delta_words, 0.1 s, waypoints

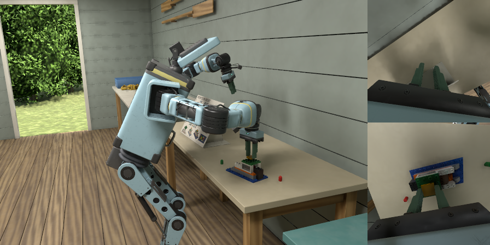R 295 507 1427, 0 100 0, -53 0 85, 30. L 302 290 2011, 31 95 1, -44 15 -88, 24. Base. Camera 615, -1 23 97, 100 4 0

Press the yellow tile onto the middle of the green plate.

R right 2 down 7 away 3 cw 1 close 30 L left 1 B500500500
